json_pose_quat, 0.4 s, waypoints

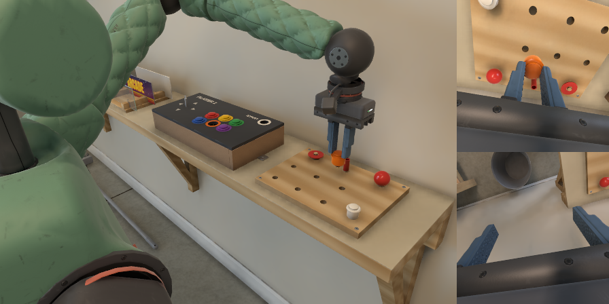R 657 -342 319, 0 0 -100, 0 100 0, 110. L 630 -25 111, 0 0 -100, -7 100 0, 23. Camera 59 -426 491, 50 72 -49, 80 -60 -7
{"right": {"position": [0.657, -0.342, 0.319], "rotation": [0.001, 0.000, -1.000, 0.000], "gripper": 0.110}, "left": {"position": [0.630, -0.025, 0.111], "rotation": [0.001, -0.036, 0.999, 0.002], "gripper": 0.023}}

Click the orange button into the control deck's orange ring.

{"right": {"position": [0.657, -0.340, 0.320]}, "left": {"position": [0.613, 0.071, 0.137], "rotation": [-0.001, -0.036, 0.999, 0.002], "gripper": 0.013}}
